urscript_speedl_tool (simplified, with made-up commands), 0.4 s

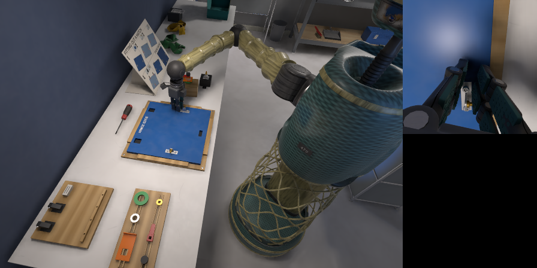R -88 824 879, 0 100 0, 45 0 89, 19. Base. Camera 873, 4 77 64, 100 -5 0

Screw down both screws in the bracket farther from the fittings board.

speedl(in_tool([-0.002, -0.002, -0.022, 0.00, 0.00, 0.00]), a=5)
rq_move(212)
set_base([0.000, 0.000, 0.000])
